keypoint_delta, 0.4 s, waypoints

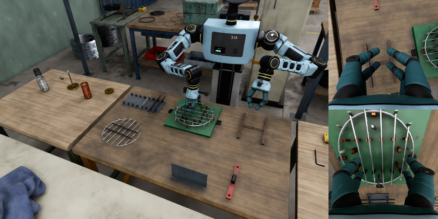R 117 786 1014, 1 100 -1, -43 0 -90, 98, tips 18 -56 132, 19 58 132, -19 58 132, -19 -58 132. L 412 707 902, -30 85 -43, -82 0 57, 14, tips 19 15 131, 19 -15 131, -19 -15 131, -19 15 131. Base. Camera 871, -3 61 79, 100 6 0

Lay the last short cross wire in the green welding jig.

R446493514508502439502493518t500518499i500484499m500483499r500517499 L499500500505500498497500503t500500500i500500500m500500500r500499500 B500500500
